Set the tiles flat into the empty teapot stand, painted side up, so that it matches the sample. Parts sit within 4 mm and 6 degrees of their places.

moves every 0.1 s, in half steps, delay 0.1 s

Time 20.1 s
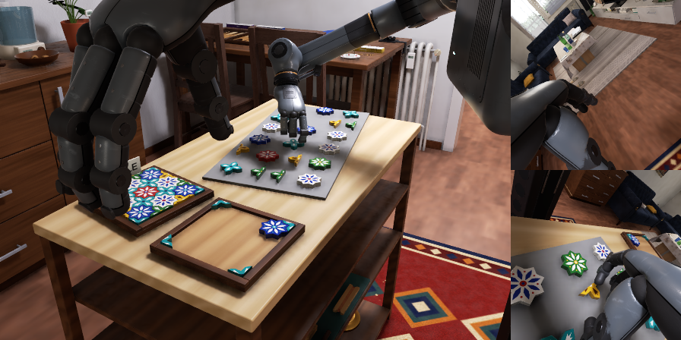C526 R526613534499600498503498400029t517515608i527578609m506544575r487540566e598535540 L482531324500600500565500576096t517513622i529394623m506393625r482393621e576483296

R526502616502514498500
R520502604502512500500
R516506589500510500500
R513514565500508500500
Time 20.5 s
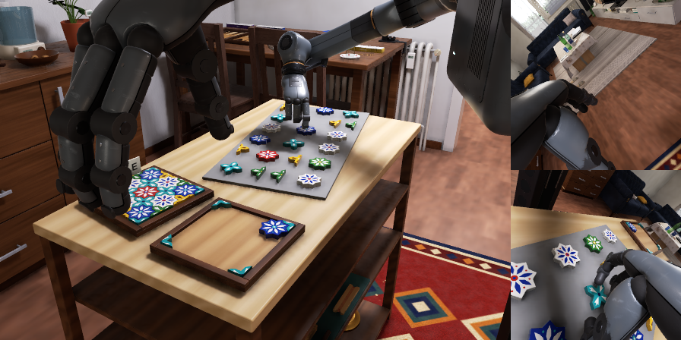C526 R531613557498600498494498400029t517515608i527578609m506544575r487540566e595537540 L482531324500600500565500576096t517513622i529394623m506393625r482393621e576483296

R508518545
R504518528502502500500
R502514514
R501508504
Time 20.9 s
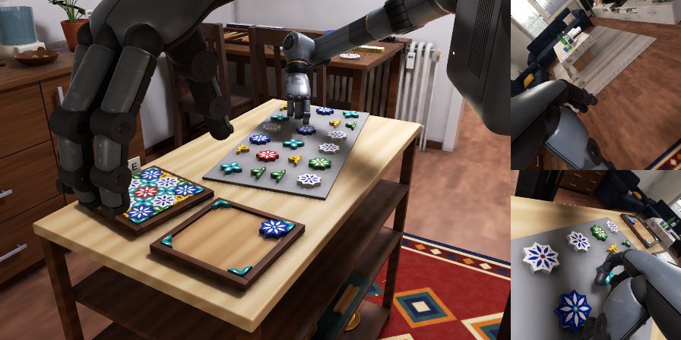C526 R532616566498600498490498400029t517515608i527578609m506544575r487540566e590540538 L482531324500600500565500576096t517513622i529394623m506393625r482393621e576483296

hold
hold
R507514505502500498500
R513524508
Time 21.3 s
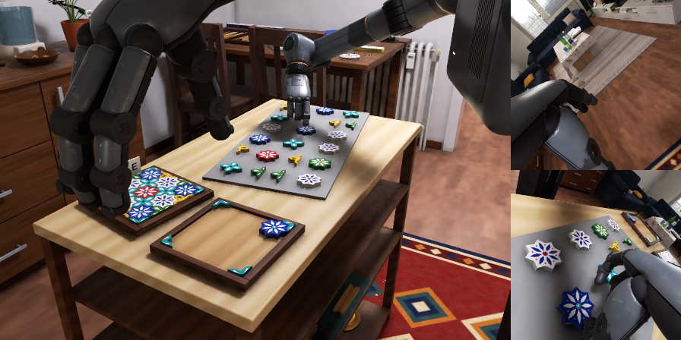C526 R532617566498600498490498400029t517515608i527578609m506544575r487540566e590540538 L482531324500600500565500576096t517513622i529394623m506393625r482393621e576483296

R511526507
R506522503
R504518501
R502518500
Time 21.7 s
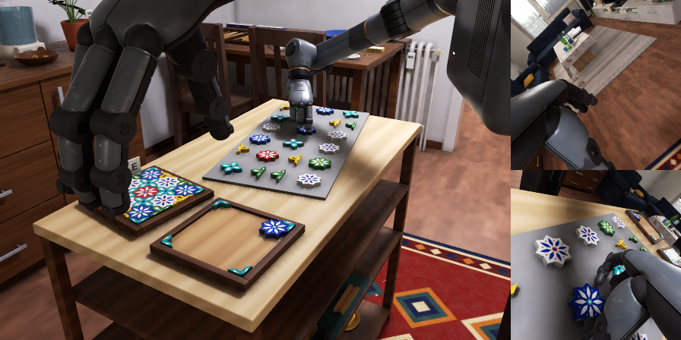C526 R535621568499600499490499400029t517515608i527578609m506544575r487540566e589542537 L482531324500600500565500576096t517513622i529394623m506393625r482393621e576483296

hold
hold
hold
hold
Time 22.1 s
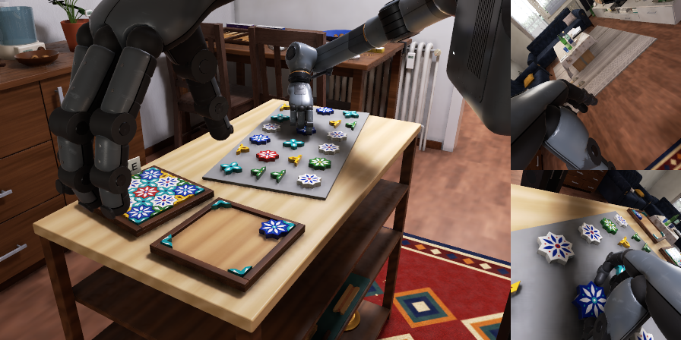C526 R535623568499600499490499400029t517515608i527578609m506544575r487540566e588543537 L482531324500600500565500576096t517513622i529394623m506393625r482393621e576483296

Rt500504499i499495500
hold
Rt500505500i499495500
Rt501501499i500499499
Rt501503499i500496498m500500499r500500499
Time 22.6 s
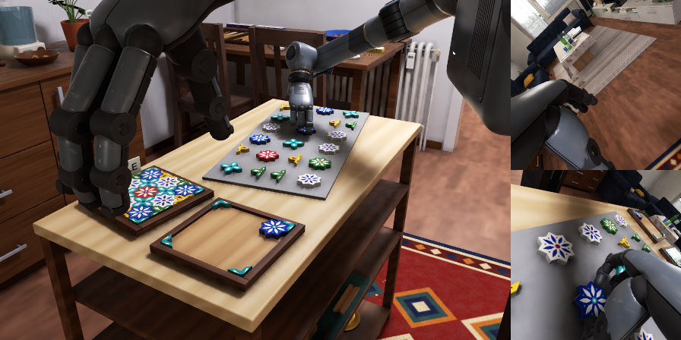C526 R535623568499600499490499400026t517517608i527575610m506544575r487540566e588543537 L482531323500600500565500576096t517513622i529394623m506393625r482393621e576483296

Rt501506499i500494498m500500497r500500497
R498498500
R498486498t501507499i500493498m500500497r500500497
R495476491m500500497r500500497
